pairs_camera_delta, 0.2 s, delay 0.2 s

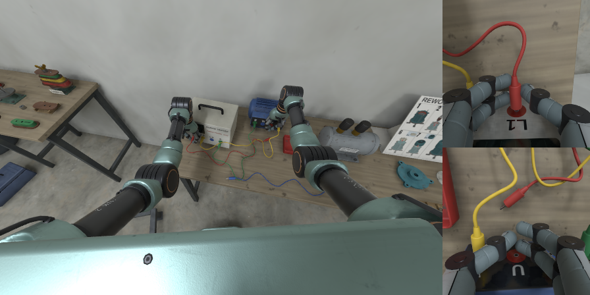R 273 -107 837, -7 47 88, -99 -15 0, 0, tips 0 -8 145, 12 8 147, -12 6 146. L -155 -46 818, 1 52 85, -93 -30 19, 8, tips 0 12 145, 12 -12 147, -12 -13 146. Base. Camera 721, 0 -54 -84

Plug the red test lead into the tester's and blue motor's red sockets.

R: position x=+4 y=-24 z=+8 rotation rx=+1.8 ry=+0.7 rz=-0.1 thumb thumb_x=+0 thumb_y=+25 thumb_z=-14 index index_x=+0 index_y=-21 index_z=-10 middle middle_x=+0 middle_y=-20 middle_z=-10 | L: position x=+5 y=-19 z=+6 rotation rx=+1.5 ry=+0.6 rz=-0.4 grip=-8 thumb thumb_x=+0 thumb_y=-27 thumb_z=-15 index index_x=+0 index_y=+20 index_z=-10 middle middle_x=+0 middle_y=+22 middle_z=-10 | base forward=-1 left=+0 turn_left=+0.0
